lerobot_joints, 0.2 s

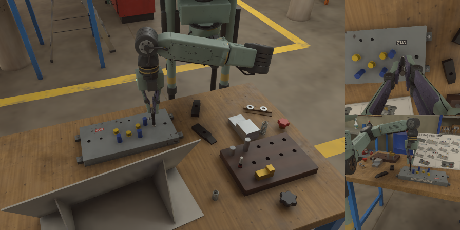R joints -25 106 70 111 68 102 79, 580 -233 112, 0 -1 -100, -18 98 -1, 10. Torso joints 559. Base. Camera 1359 -198 731, -76 3 -65, 6 100 -2
{"j1.pos": -25.4, "j2.pos": 105.8, "j3.pos": 69.7, "j4.pos": 110.6, "j5.pos": 67.7, "j6.pos": 102.2, "j7.pos": 79.3, "grip.pos": 9, "t1.pos": 558.6, "forward.pos": 0.0, "left.pos": 0.0, "turn_left.pos": 0.0}

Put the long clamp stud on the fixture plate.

{"j1.pos": -26.0, "j2.pos": 105.8, "j3.pos": 69.8, "j4.pos": 111.1, "j5.pos": 67.8, "j6.pos": 102.3, "j7.pos": 110.0, "grip.pos": 0, "t1.pos": 559.0, "forward.pos": 0.0, "left.pos": 0.2, "turn_left.pos": 0.0}
